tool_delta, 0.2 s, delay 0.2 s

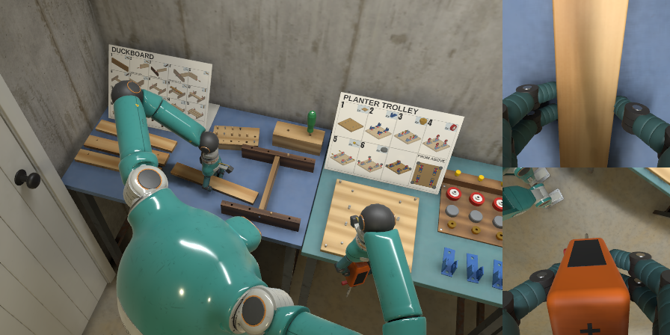R 253 1114 494, -1 100 -2, 96 2 27, 35, tips 0 -25 144, 12 27 146, -12 27 146. L -149 1467 998, 1 100 1, -43 1 -91, 45, tips 0 31 144, 12 -31 146, -12 -31 146. Base. Camera 1483, -1 81 59, 100 1 0

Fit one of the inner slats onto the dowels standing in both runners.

R500500499500500500485t500534484i500470488m500468487 L500500477500500499485t500463483i500531490m500530490 B500500500
